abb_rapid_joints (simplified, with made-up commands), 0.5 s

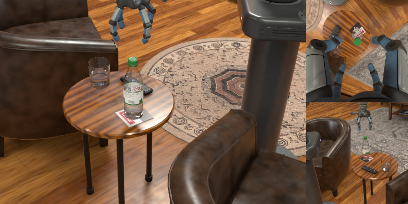R joints -76 65 -75 91 -115 -76 130, 485 263 816, 0 0 -100, 75 66 0, 99, tips 0 -57 147, 58 0 147, 0 58 147, -57 0 147. Camera 354 1509 1433, 4 -82 -57, -100 -7 2
MoveAbsJ [-76.2,65.3,-75.0,91.1,-115.4,-75.7,129.9], v10, fine, tool0;
g_MoveTo 99.0;
Set_thumb [0.0,-57.4,146.8];
Set_index [57.9,0.1,147.1];
Set_middle [-0.1,57.5,147.0];
Set_ring [-57.4,-0.1,146.7];

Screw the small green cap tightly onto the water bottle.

MoveAbsJ [-76.2,65.1,-75.1,91.0,-115.6,-76.0,130.0], v10, fine, tool0;
g_MoveTo 99.7;
Set_thumb [0.0,-57.7,146.8];
Set_index [58.3,0.2,147.1];
Set_middle [-0.2,57.9,147.0];
Set_ring [-57.8,-0.2,146.7];
